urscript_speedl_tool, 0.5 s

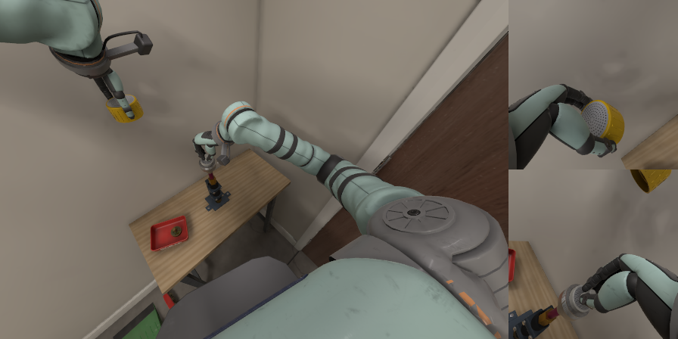R -140 387 356, -16 98 7, -89 -17 42, 4, tips 13 30 105, 18 44 105, 3 48 105. L -284 214 342, 0 100 -1, 71 -1 -70, 51, tips 13 -6 105, 18 -70 106, 4 -70 106. Base. Camera 1445, 2 78 62, 100 -2 0

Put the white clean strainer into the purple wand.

speedl(in_tool([0.000, 0.002, 0.019, 0.19, 0.01, 0.00]), a=5) # right
rq_move(255) # right
set_thumb([0.000, -0.002, 0.000]) # right
set_index([0.000, 0.000, 0.000]) # right
set_middle([0.000, 0.000, 0.000]) # right
speedl(in_tool([0.000, 0.000, 0.000, 0.00, 0.00, 0.00]), a=5) # left
rq_move(141) # left
set_thumb([0.000, 0.000, 0.000]) # left
set_index([0.000, 0.000, 0.000]) # left
set_middle([0.000, 0.000, 0.000]) # left
set_base([0.000, 0.000, 0.000])
